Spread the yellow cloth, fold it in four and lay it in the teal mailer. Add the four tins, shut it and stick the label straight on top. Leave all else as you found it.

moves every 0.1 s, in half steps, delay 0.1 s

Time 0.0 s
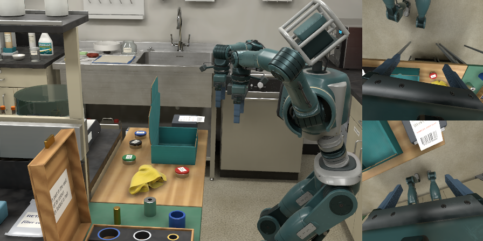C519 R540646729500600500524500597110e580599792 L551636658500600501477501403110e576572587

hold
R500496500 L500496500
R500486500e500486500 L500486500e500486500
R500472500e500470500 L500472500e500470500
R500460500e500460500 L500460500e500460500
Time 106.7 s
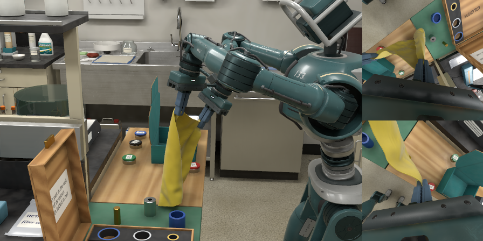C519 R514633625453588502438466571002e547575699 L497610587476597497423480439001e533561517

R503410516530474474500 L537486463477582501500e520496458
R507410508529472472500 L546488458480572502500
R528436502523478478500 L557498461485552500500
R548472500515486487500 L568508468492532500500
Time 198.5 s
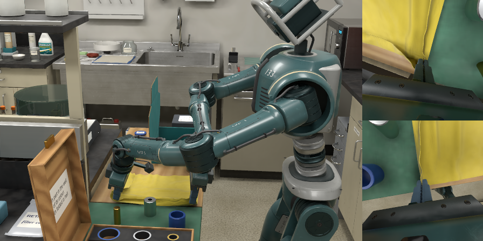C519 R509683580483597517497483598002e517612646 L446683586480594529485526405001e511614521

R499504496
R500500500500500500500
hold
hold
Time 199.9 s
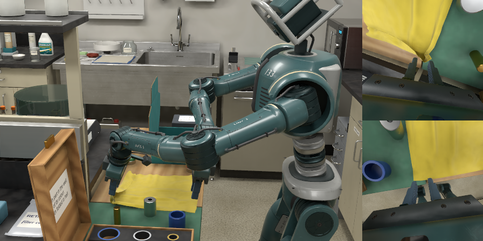C519 R510673579484597517497482598028e516608643 L444672585479593530484527405027e511611518

R446490557503450489500 L521490502488544502500
R436504564504438486500 L524506497484554503500
R435506566502434487500 L525506494484556503500
R435506566502434487500 L527506494486556502500
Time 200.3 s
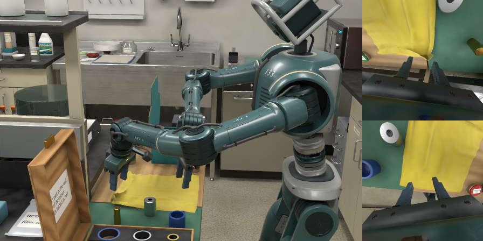C519 R499670592487598513459482590050e513603656 L449669585487595527453518414049e510608519

R435504566504434486500 L525506494486556502500
R435504566504434486500 L525506492484556503500e492488509
R435506568502434487500 L525504492484556503500
R435506568504434486500 L524504495484558503500
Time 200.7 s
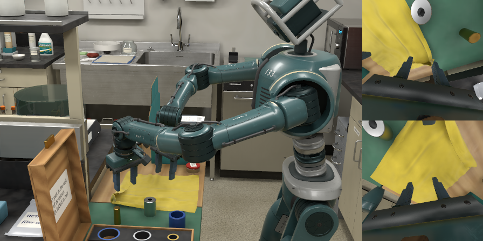C519 R484671607493599510420488558050e513601669 L455670584495598519420508440049e509607519

R435504568504434486500e503494524 L523506493484558503500
R435504566504434486500e502494514 L523506493486556502500
R442506562503440489500e500496506 L523504493486554502500
R466504538502462493500 L522504491484554501500
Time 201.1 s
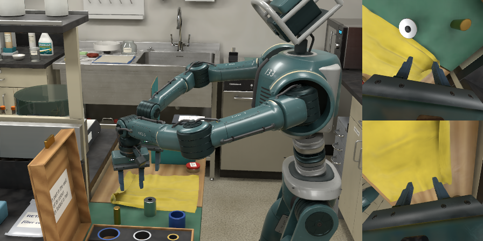C519 R470673621499599510401498513050e514601675 L460671582499600509402501479049e508605521

L520504492486552502500
L513502496492532502500
hold
hold
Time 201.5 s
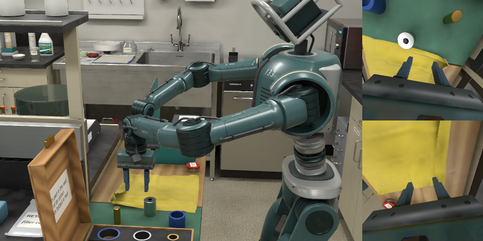C519 R467673624500599511400500502050e514600675 L463672581499600501400499510049e508604521

hold
B495500500
B483501500
R502498499 B468502500
B459503499
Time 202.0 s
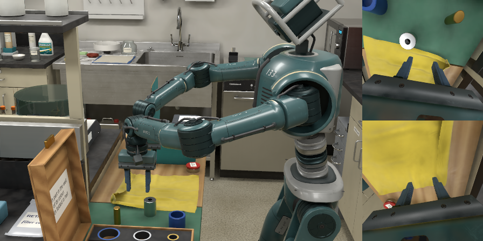C519 R470673624501599511400500502050e517600675 L466673581500600501400500509049e511604521

B460503499
B470502500
L496504499 B486500500
hold
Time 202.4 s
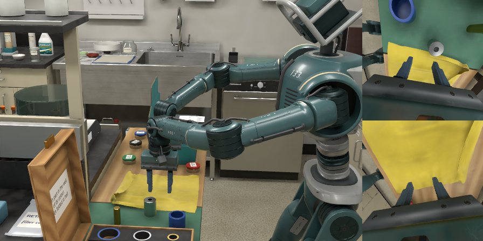C519 R487673621500599511400500502050e533600672 L483672578499600501400499509049e527604518

hold
hold
hold
hold
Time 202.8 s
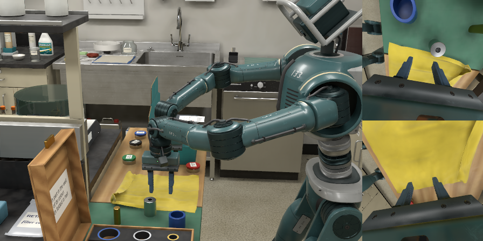C519 R487673622500599511400500502050e533600673 L483672578500600501400499509049e527604519

hold
R492514515500500500490 L483520505500500500490
R484528528 L468538510
R478536536 L460546513497500499500
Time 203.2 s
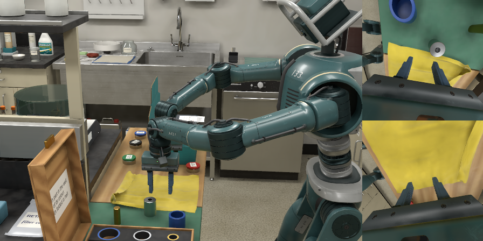C519 R486674623500599511400500502048e534601673 L481674579499600501400499509049e527605520

R478534536 L462548512
R481534533 L475542508
R484534530 L490536503
R487532519 L496520501
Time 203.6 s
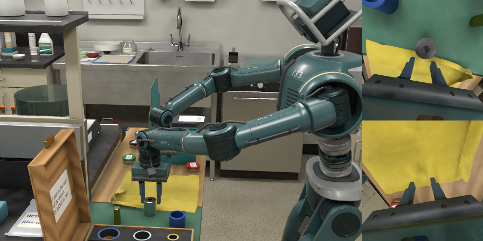C519 R482682630501599511400500502040e535605674 L474684581500600500400501509039e526610530

R494530508
hold
R500504500
hold
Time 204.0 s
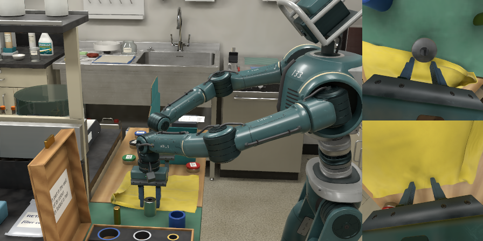C519 R480687633500599511400500502040e535609673 L474687581500600500400500509039e526612531

L500500500
hold
R500504500 L500504500
R500506500 L500506500
R501508502 L500508500
R501510502
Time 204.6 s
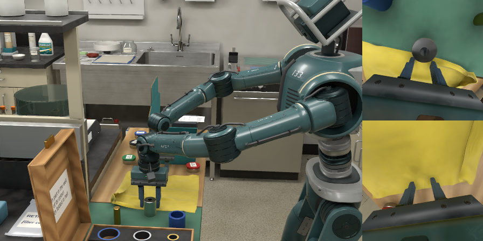C519 R480688633500599511400500502040e535609673 L474687581500600500400500509039e526612531

hold
R501508502500500500490 L500508500500500500490
R501508502500500500490 L499508498500500500490
R501508502500500500490 L501508497499500498490
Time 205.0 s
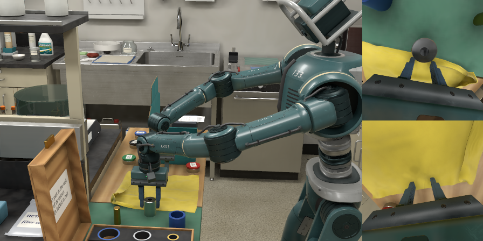C519 R480688633500599510400500502038e535609673 L474687581499600500400500509035e526612531

R499508503500500500495
R498508501502500499490 L500508500500500500492
R499508503
R499508503501500502494 L501508497499500498493
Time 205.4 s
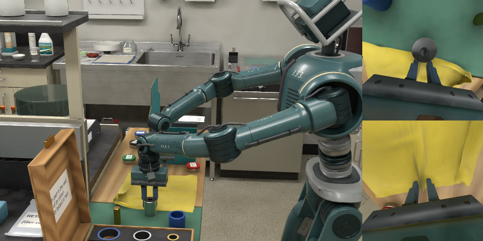C519 R480688633501599510400501502018e535609673 L474687581499600500400499509018e526612531

hold
R499510503500500500495 L500510500500500500495
R499508503
R501508502502500499495 L499508498
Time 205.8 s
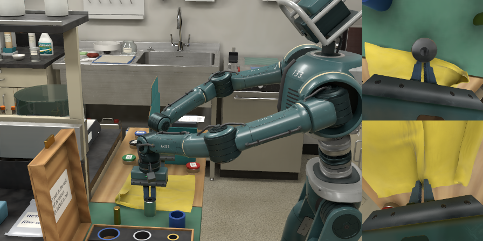C519 R480688633500599510400500502005e535609673 L474687581499600500400499509005e526612531

hold
R500508500
hold
R499510503
hold
R500508500 L500508500499500498495
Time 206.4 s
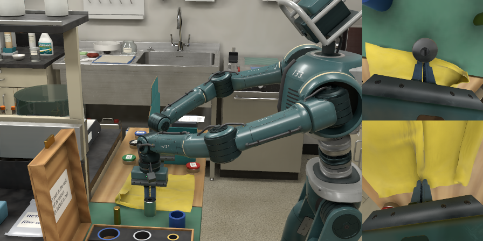C519 R480688633500599511400500502002e535609673 L474687581499600500400499509004e526612531

hold
hold
hold
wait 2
R516486499499502498500 L518486497502500499500
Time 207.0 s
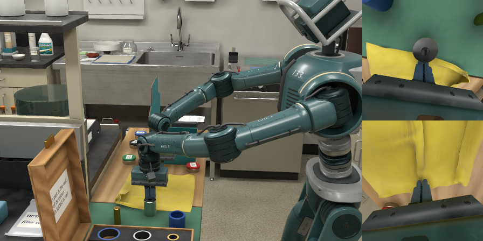C519 R480688633500599511400500502002e535609673 L474687581500600499400500509002e526612531

R535464498499504498500 L538462494
R543444497498504501500 L548444493503500501500
R547438496499504503500 L553438496501500502500
R549440497501504502500 L551438497501500502500
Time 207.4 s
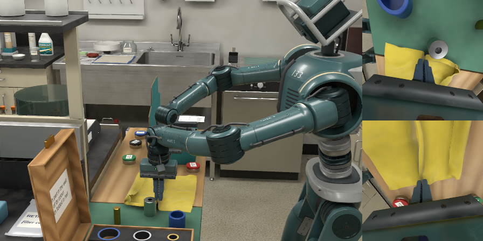C519 R488679633500600510400499504002e536605680 L482678580499600501400499509002e527609523

R551440497501504504500e508462537 L549440495501500504500
R551438497502502506500e509458535 L549440495500502506500
R553440496500502506500e510460532 L549440497500502506500
R554442498500502506500e510468532 L549442497500502506500e511470469
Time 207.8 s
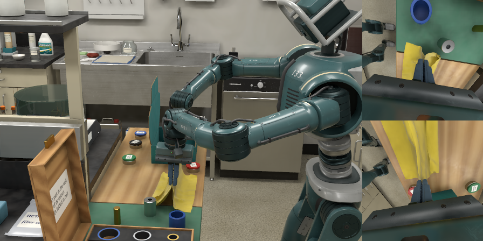C519 R499665632496599511400495506002e538597689 L493664580494600501401494510002e530603513

R556446497502502506500e510472526 L551446497500502506500e511470474
R555456495502502506500 L551456497502502506500e513476473
R553466494500502506500 L551466495502502506500
R553474494501502504500 L548474493499502504500
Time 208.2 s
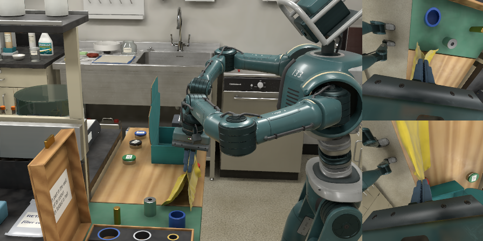C519 R511654631490599511401489508002e540590696 L505653579489599502401489511002e532597507

R551480495501502504500 L547480496499502504500
R553484494501502504500 L549484495501502504500
R553484494501502504500 L549484495501502504500
R553484494501502504500 L549484495501502504500
